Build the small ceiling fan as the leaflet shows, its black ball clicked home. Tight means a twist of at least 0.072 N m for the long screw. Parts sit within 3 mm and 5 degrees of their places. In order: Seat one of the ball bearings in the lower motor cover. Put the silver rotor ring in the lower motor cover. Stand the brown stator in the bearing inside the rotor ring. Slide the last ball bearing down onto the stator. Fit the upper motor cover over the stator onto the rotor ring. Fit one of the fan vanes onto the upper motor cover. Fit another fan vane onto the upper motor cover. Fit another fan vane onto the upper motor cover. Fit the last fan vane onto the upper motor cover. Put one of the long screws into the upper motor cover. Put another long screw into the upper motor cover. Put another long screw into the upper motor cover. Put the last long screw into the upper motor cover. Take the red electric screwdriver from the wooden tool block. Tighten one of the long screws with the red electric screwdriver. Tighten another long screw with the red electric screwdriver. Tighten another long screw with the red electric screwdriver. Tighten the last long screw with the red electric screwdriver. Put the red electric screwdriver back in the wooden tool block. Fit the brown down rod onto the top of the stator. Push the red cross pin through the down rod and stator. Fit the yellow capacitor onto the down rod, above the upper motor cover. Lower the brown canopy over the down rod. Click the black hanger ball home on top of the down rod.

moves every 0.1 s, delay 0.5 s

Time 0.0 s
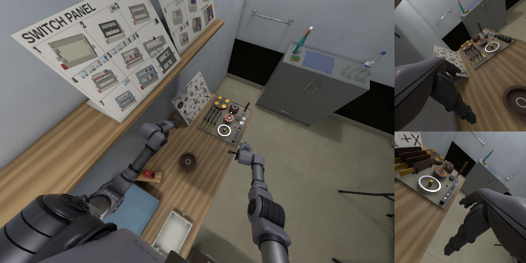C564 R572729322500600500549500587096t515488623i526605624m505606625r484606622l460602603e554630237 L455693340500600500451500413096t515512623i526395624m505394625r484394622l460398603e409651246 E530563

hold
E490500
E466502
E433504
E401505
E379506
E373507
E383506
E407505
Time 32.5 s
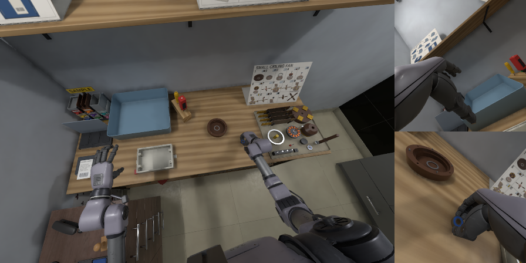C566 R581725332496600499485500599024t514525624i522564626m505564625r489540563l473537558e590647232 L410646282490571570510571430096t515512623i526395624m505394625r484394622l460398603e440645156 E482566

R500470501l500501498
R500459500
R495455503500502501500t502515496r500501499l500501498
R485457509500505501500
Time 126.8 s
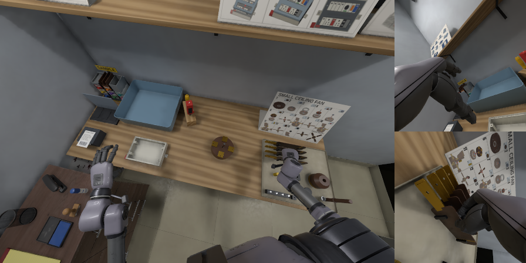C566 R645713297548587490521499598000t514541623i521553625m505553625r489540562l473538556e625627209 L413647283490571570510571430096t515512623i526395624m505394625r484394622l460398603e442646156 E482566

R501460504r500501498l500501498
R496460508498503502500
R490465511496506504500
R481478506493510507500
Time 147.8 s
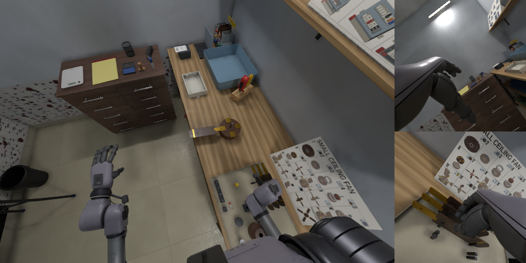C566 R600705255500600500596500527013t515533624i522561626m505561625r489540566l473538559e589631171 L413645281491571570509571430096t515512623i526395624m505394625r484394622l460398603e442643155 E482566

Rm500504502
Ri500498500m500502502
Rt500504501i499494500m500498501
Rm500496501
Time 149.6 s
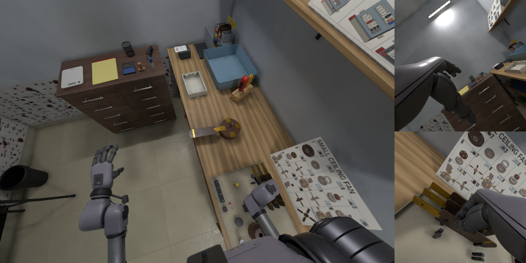C566 R600710255500600500596500528000t515540624i521551626m505551625r489540563l473538557e587632172 L413645281491571570509571430096t515512623i526395624m505394625r484394622l460398603e442643155 E482566

R492488518494503513500
R491495523494503516500
R491498523493503516500i498478489r500501499l500501499
R491498523493503516500
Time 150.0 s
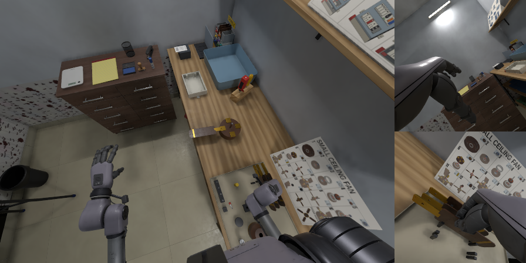C566 R599702255500600500596500528000t514540624i521552626m505552625r489541560l473538554e589630171 L413645281491571570509571430096t515512623i526395624m505394625r484394622l460398603e442643155 E482566

R490498523493503516500
R491499522493503516500t507536479r500501499l500501499
R491499522493503516500
R491499521493503515500
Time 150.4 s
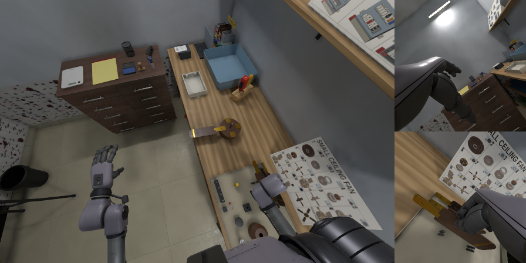C566 R596695261482598494595519523000t514540624i521552626m505552625r488541557l473539552e601631179 L413645281491571570509571430096t515512623i526395624m505394625r484394622l460398603e442643155 E482566

R491500520494503514500
R493500517495502512500
R496499512497502509500
hold
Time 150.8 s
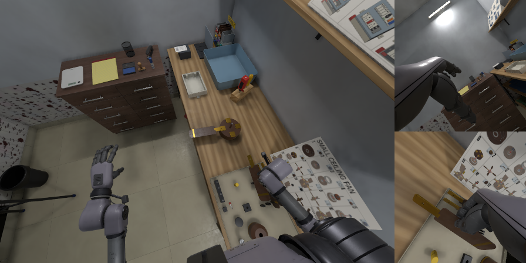C566 R591694271460590485589543516000t515540624i521552626m505552625r488542556l472539552e618628197 L413645281491571570509571430096t515512623i526395624m505394625r484394622l460398603e442643155 E482566

R500500502
hold
hold
B500500499
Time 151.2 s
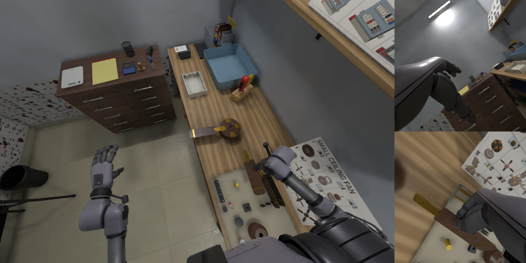C566 R586693278442579480579561509000t515540624i521552626m505552625r488543555l472540551e628622212 L413645281491571570509571430096t515512623i526395624m505394625r484394622l460398603e442644155 E482566

B499496494
R500500500499500500500 B496492488
B496491487
hold
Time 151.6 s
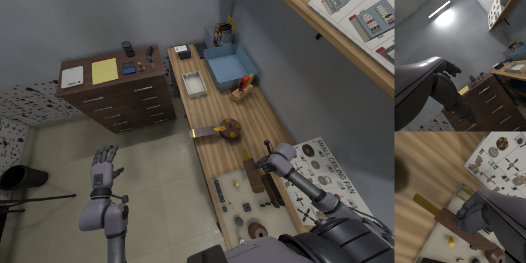C566 R586693280439576480577564507000t515540624i521552626m505552625r488543555l472540551e630620214 L413645281491571570509571430096t515512623i526395624m505394625r484394622l460398603e442643155 E482566

hold
hold
hold
R501500500
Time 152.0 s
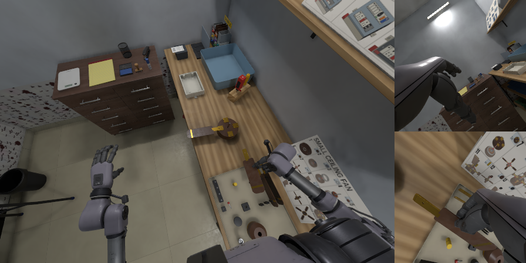C566 R587694281439576479577564506000t515540624i521552626m505552625r488543555l472540551e630622216 L414646283491571570509571430096t515512623i526395624m505394625r484394622l460398603e442645156 E482566

hold
hold
hold
R498500504498501503500
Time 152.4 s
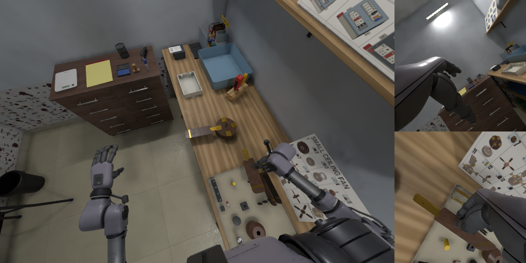C566 R585694282439576479577564507000t515540624i521552626m505552625r488543555l472540551e630622217 L413646283490571570510571430096t515512623i526395624m505394625r484394622l460398603e442645156 E482566

R495501510497501507500
R493501516496502511500
R492502518494503514500
R491502520494503515500
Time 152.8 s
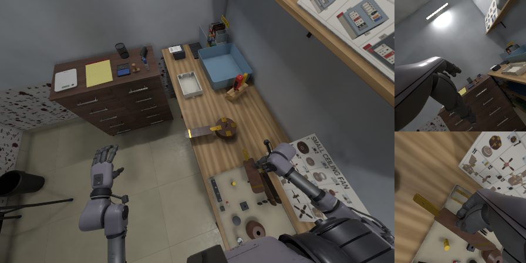C566 R585694282439576479577564507000t515540624i521552626m505552625r488543555l472540551e629622217 L413646283491571570510571430096t515512623i526395624m505394625r484394622l460398603e442645156 E482566

R490502521493503515500
R490502520493503515500i498477488m500483490
R489503521494503516500
R489504521494503516500
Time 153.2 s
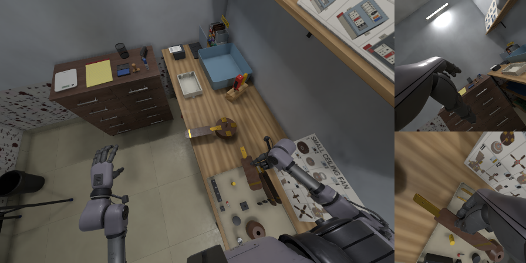C566 R583695287430567477569573502000t515540624i521552626m505552625r488543555l472540551e630622221 L413646283490571570510571430096t515512623i526395624m505394625r484394622l460398603e442645156 E482566

R489505520494503515500
R490509520494503515500
R491513518494503513500
R492516512496502509500
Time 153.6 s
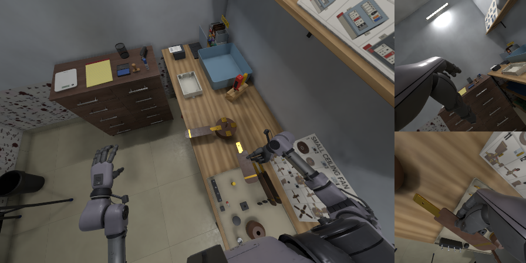C566 R578695295415546475550586491000t515540624i521552626m505552625r488543555l472540551e626626230 L413646283490571570510571430096t515512623i526395624m505394625r484394622l460398603e442645156 E482566

R495518506498501505500
R498512502
R500504501
hold
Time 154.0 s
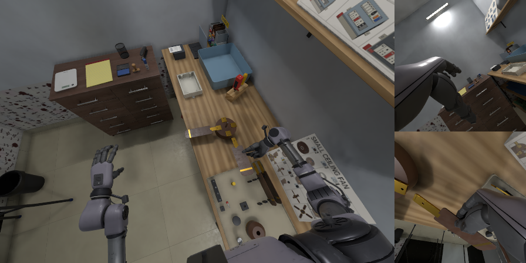C566 R573697304406523476528594481000t515540624i521552626m505552625r488543555l472540551e617632240 L413646283490571570510571430096t515512623i526395624m505394625r484394622l460398603e442645156 E482566

hold
R499500504499498497500
R498499508499496496500
R497499509499496497500
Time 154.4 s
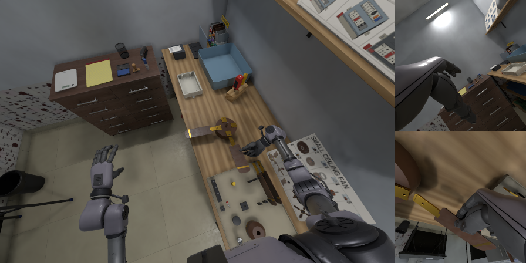C566 R571702307404516476521595478000t515540624i521552626m505552625r488543555l472540551e608637247 L413646283490571570510571430096t515512623i526395624m505394625r484394622l460398603e442645156 E482566

R498500505
R500500502
R500499501
hold
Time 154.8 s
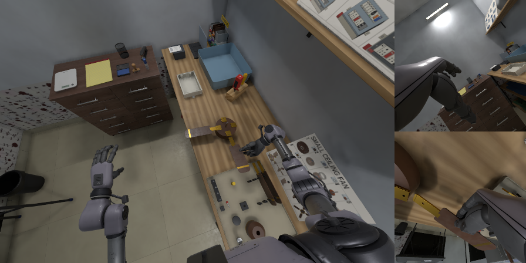C566 R571703308405518474524594478000t515540624i521552626m505552625r488543555l472540551e607637248 L413646283490571570510571430096t515512623i526395624m505394625r484394622l460398603e442644156 E482566

R500499501501500500500
R500500500502500500500
R501502499504500501500
R501507497507500502500
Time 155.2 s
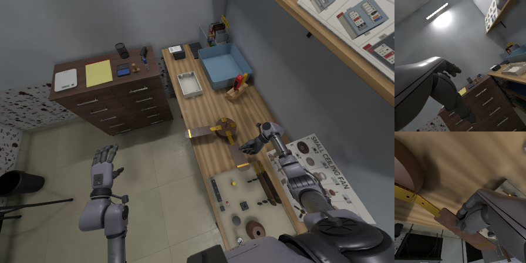C566 R570703310406520472526594478000t515540624i521552626m505552625r488543555l472540551e604638251 L413646283490571570510571430096t515512623i526395624m505394625r484394622l460398603e442645156 E482566

R501510496510500502500
R500511497511501502500
R501511498511501502500
R501511499510500502500
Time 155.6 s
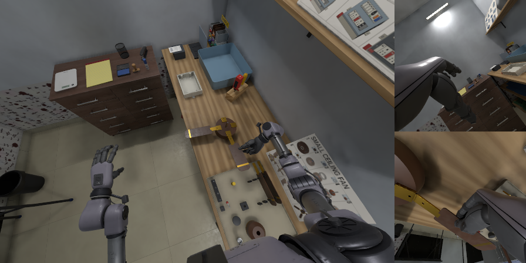C566 R570702310406520472526594480000t515540624i521552626m505552625r488543555l472540551e605638251 L413646283491571570510571430096t515512623i526395624m505394625r484394622l460398603e442645156 E482566

R500511500509500502500
R499508500507500502500
R500505500505500501500
hold
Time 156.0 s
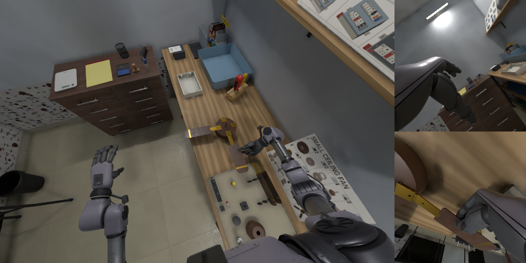C566 R570707309405521475523597494000t515540624i521552626m505552625r488543555l472540551e607638246 L413646283491571570510571430096t515512623i526395624m505394625r484394622l460398603e442645156 E482566

R500500501
hold
hold
R499500504
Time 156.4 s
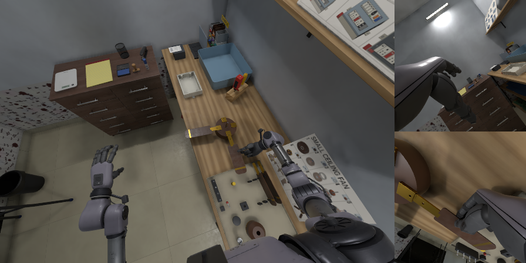C566 R570711309405521477520598506000t515540624i521552626m505552625r488543555l472540551e607639243 L413646283491571570510571430096t515512623i526395624m505394625r484394622l460398603e442645156 E482566

R498500509
R497500512
R498501511501500500500
R498501510
R497500509
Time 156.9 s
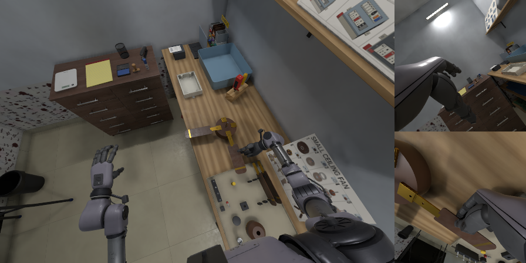C566 R570711309405522478521598507000t515540624i521552626m505552625r488543555l472540551e607639243 L413646283491571570510571430096t515512623i526395624m505394625r484394622l460398603e442645156 E482566

R498500508
R499500506
R500500503
hold
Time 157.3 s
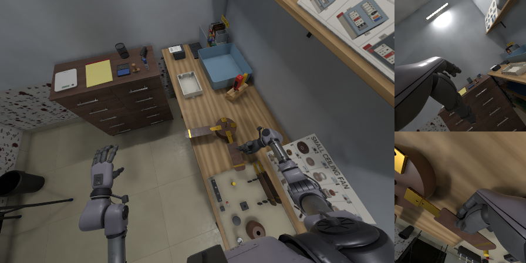C566 R569711314405522478521598508000t515540624i521552626m505552625r488543555l472540551e604639247 L413646283490571570510571430096t515512623i526395624m505394625r484394622l460398603e442645156 E482566

hold
Rt505528486i499482491m500487493
Rt502510497i499494498m500496498
Rt500499500i500501500m500501500
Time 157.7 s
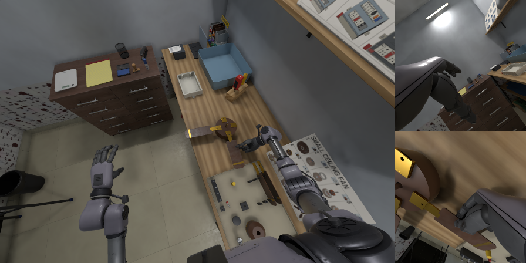C566 R569711317405522478520598508000t515540624i521552626m505552625r488543555l472540551e602639250 L413646283490571570510571430096t515512623i526395624m505394625r484394622l460398603e442645156 E482566

hold
Ri500501500
Rt500500499m500500499
Rt500498500i500502500m500503500
Rt500493500i501511501m500508500r500499503l500499502
Rt500493500i501510498m500509499r500497506l501498505
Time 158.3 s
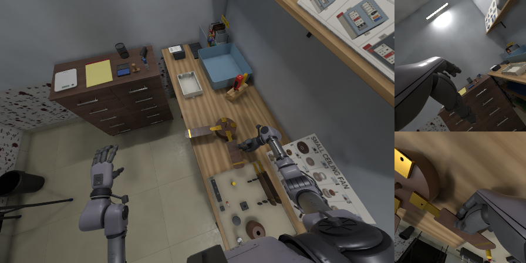C566 R569711317405522478521598508000t515538624i521554626m505553626r488543555l472540551e602639250 L413646283491571570510571430096t515512623i526395624m505394625r484394622l460398603e442645156 E482566

Rt500496501i501506499m500505500r500498507l501497506
Ri500500499r500498506l500499505
Rt500501500r500500505l500500504
Rm500499500
Ri500499500r500500502
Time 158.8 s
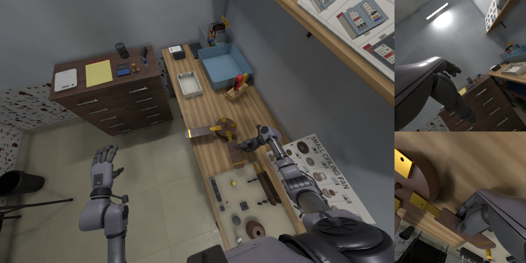C566 R569711317405522478521598508010t515534624i522560627m505559625r488542557l472539552e602639250 L413646283491571570510571430096t515512623i526395624m505394625r484394622l460398603e442645156 E482566

hold
hold
R511498502t500501500i500499500m500499500
R521494504t501506499i500497499m500497499r500500499l500500499
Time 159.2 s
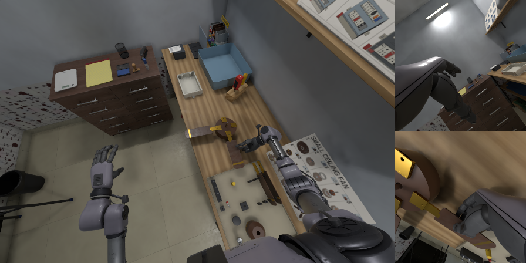C566 R569711317405522478521598508015t515532624i522562625m505562625r489540565l473538558e602639250 L413646283491571570510571430096t515512623i526395624m505394625r484394622l460398603e442645156 E482566

R521479505t500501500i500499500m500499500r500500501l500499500
R514466501500500499500t500499500m500501500r500500501
R511465490501499493500l500500501
R511472480501498487500i500501500
R510482475501497484500r500500499
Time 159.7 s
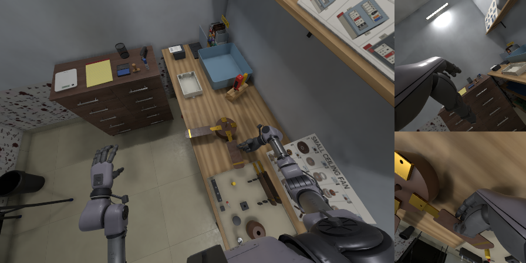C566 R572711317405522478521598508013t515533624i522561625m505561625r489540566l473538559e603639251 L413646283490571570510571430096t515512623i526395624m505394625r484394622l460398603e442645156 E482566

R510490474501497483500
R510495474502497483500
R510497474502497482500
R510498475501497482500
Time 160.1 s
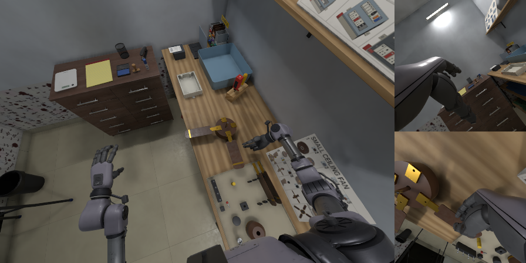C566 R578698315407529478528596509013t515533624i522560625m505561625r489540567l473537559e614633246 L413646283491571570510571430096t515512623i526395624m505394625r484394622l460398603e442644156 E482566

R510498475501497483500
R510499474502497483500
R510499474502497482500
R509499474501497482500
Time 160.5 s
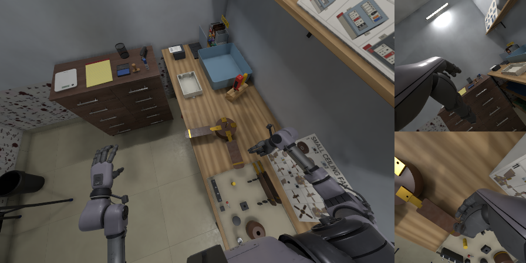C566 R583695304419553475551585513013t515533624i522561625m505561625r489540566l473538560e626626235 L413646283491571570510571430096t515512623i526395624m505394625r484394622l460398603e442644156 E482566

R509499475501496482500
R509499475501496482500
R509499474501497482500
R509500473501497482500
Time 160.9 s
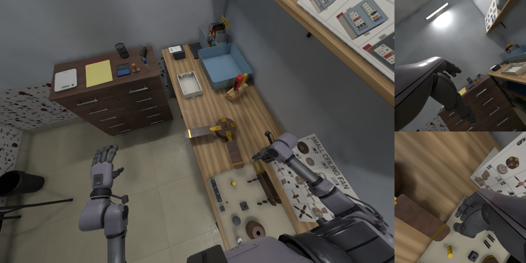C566 R589695293437573474572568517013t515533624i522561625m505561625r489540566l473538560e629623226 L413646283491571570510571430096t515512623i526395624m505394625r484394622l460398603e442644156 E482566

R509501473501497482500
R509501474501497482500
R509504474501497482500
R509509474501497482500
